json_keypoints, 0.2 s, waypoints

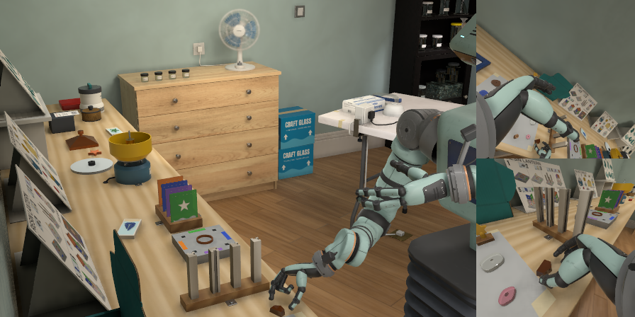R 486 -168 25, 62 29 -73, 42 -91 0, 29, tips 13 11 105, 13 68 105, 5 37 62. L 432 84 413, 28 -96 -5, -90 -28 33, 81, tips 13 10 103, 18 -89 104, 3 -89 105. Base. Camera 1011 816 783, -37 -86 -34, -92 40 -2
{"right": {"points": [411.5, -202.3, 112.5, 475.5, -145.7, 24.7, 496.3, -190.2, 24.9], "thumb": [12.7, 10.8, 104.6], "index": [12.9, 67.9, 105.1], "middle": [5.5, 36.9, 62.0]}, "left": {"points": [398.0, 198.8, 419.2, 386.7, 69.6, 429.8, 477.3, 98.1, 396.5], "thumb": [12.7, 10.3, 103.3], "index": [17.8, -89.0, 104.3], "middle": [3.4, -89.5, 105.3]}, "base": [0.0, 0.0, 0.000]}

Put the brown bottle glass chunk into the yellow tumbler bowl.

{"right": {"points": [421.1, -195.8, 98.5, 487.4, -144.1, 10.8, 503.4, -178.3, 10.9], "thumb": [12.7, 18.8, 104.6], "index": [12.9, 61.0, 105.1], "middle": [5.5, 36.9, 62.1]}, "left": {"points": [397.6, 199.1, 419.4, 386.3, 69.9, 430.0, 476.9, 98.4, 396.9]}, "base": [-0.2, 0.6, 0.000]}
